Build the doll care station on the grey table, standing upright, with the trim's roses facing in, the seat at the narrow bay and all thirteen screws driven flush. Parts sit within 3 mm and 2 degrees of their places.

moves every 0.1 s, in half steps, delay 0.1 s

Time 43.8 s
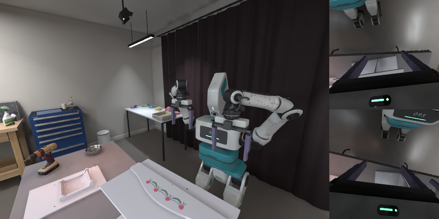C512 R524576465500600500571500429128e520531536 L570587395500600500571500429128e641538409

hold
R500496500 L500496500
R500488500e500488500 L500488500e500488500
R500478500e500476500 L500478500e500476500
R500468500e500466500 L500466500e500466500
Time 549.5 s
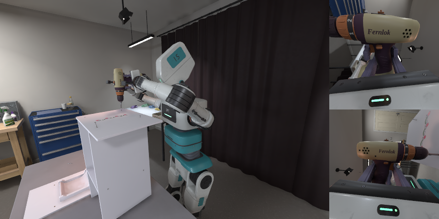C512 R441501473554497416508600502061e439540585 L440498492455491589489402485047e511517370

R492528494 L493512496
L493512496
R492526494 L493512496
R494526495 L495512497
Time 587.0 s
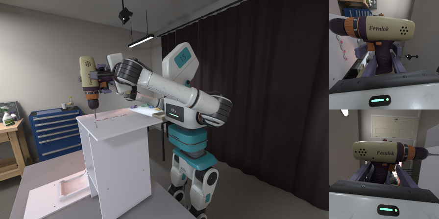C512 R441497390551500414508600505090e433527512 L438493409447498585484402488047e541525365

R501508498500496500500 L498502499
R506506501501496498500 L502498504
R505504503 L505498503
R503504502 L503498502
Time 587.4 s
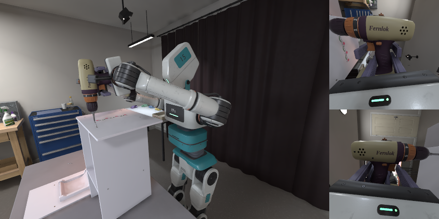C512 R440500389553500415509599506090e433528510 L437495408447498585484402488047e541526364

R502504501 L503500502
hold
R502498504 L502496504500500500500
R503498507 L503494507
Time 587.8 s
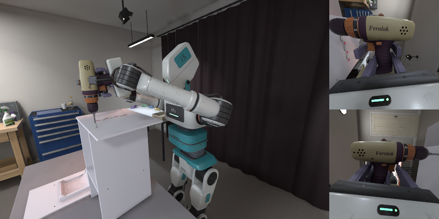C512 R440500389553500415509599506090e433529510 L438496408447498585484402488047e541527364

R504498509 L504494509
R504498509 L504494509
R503498507 L504492509
R503498507
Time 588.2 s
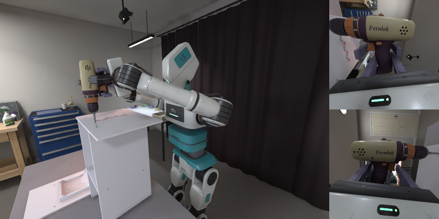C512 R441500390553500415509599506090e432529512 L438496409447499585484402489047e542527364

L505492508
hold
hold
hold
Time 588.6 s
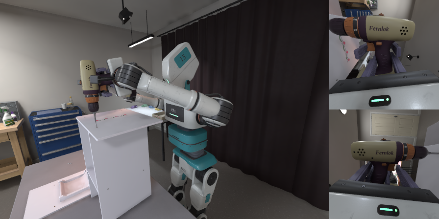C512 R441500391553500415509599506090e432529513 L438496410447499585484402489047e542527364

hold
hold
hold
R502498504 L502494504
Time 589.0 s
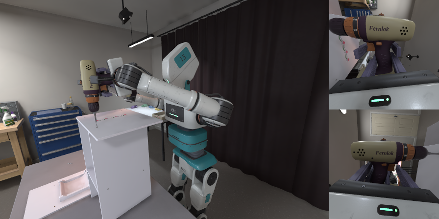C512 R441500391553500415509599506090e432529512 L438496410447498585484402488047e542527364

R501498506 L501494506
R500498507 L500494507500500500500
hold
L501494506
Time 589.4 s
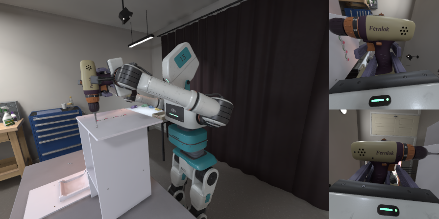C512 R440500391553500415509599506090e432529513 L438496410447499585484402488047e542527364

R501498503
hold
hold
hold
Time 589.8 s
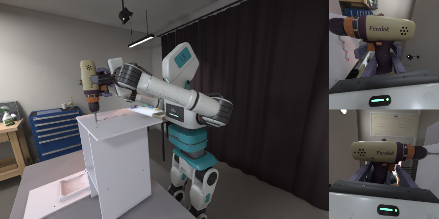C512 R440500392553500415509599506090e432529513 L438496411447499585484402489047e542527364

hold
hold
hold
hold
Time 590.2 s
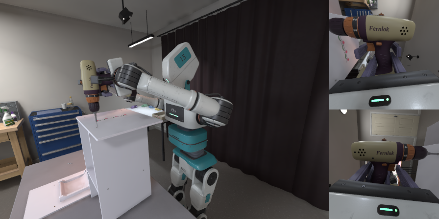C512 R440500392553500415509599506090e432529513 L438496411447499585484402488047e542527364

hold
L501494503
R501500503
L500494504
R500498504
L501494503
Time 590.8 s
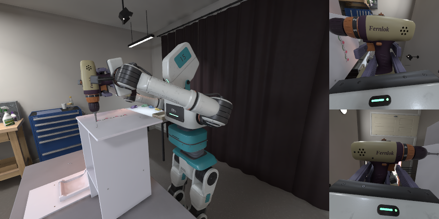C512 R440500392553500415509599506090e431529513 L437496411447499585483402488047e542527364

R501498503
R502500501
R502502501501500498500 L502498501
R502502501501498498460 L502498501501500498500
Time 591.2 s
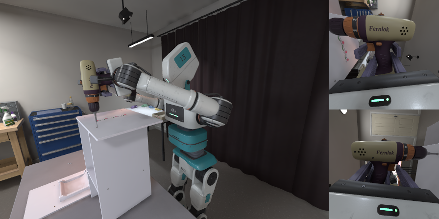C512 R440500392553500415509599506090e431529514 L437496411447499585484402488047e541527364

R501500503500500500460
R502502501500500500460 L501500503
R502504501501500498460 L501502503
R499518497503500499490 L500504500
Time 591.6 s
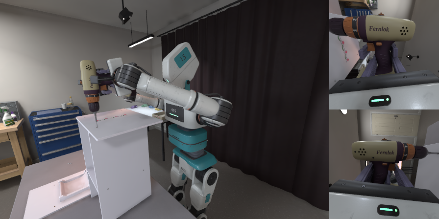C512 R440499393554499416510599505063e431529514 L437496412447499585484402489047e541527364

R500520496504500498490 L500502500
R497524493504500498490 L498508499
R497526493505500496490 L497508498504500493500
R497526493 L498508499
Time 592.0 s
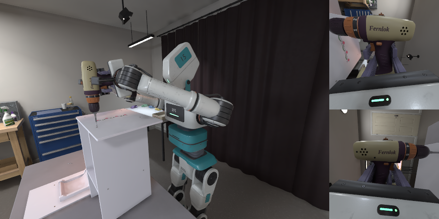C512 R441500393554499416509599505060e431529514 L438497412447499585485402489047e542528364

R497526493 L498510496
R497528493 L498510496
R495528492 L498512496
R495528492 L497512498
